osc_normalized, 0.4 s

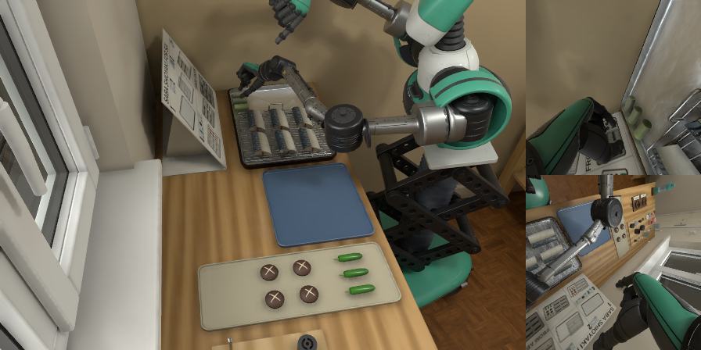R 535 33 420, 70 -22 -69, -16 88 -44, 72, tips 15 -12 123, 15 105 124, 6 43 74, -10 40 66, -21 40 59. L 647 -164 81, 64 6 -76, -19 98 -8, 15, tips 15 -26 124, 15 -69 125, 6 -43 73, -10 -40 64, -22 -40 57. Base. Camera 524 1075 890, 3 -72 -70, -100 -4 0

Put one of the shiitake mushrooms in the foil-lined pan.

[0.000, 0.000, 0.000, 0.000, 0.000, 0.000, -0.49, 0.000, 0.000, 0.000, 0.000, 0.000, 0.000, 0.000, 0.000, 0.000, 0.000, 0.000, 0.000, 0.000, 0.000, 0.000, -0.001, -0.002, 0.039, 0.000, 0.000, 0.000, 0.64, 0.000, 0.015, 0.003, -0.003, -0.024, 0.003, 0.000, 0.001, 0.008, 0.000, 0.000, 0.008, 0.004, 0.000, 0.010, 0.000, 0.000, 0.000]
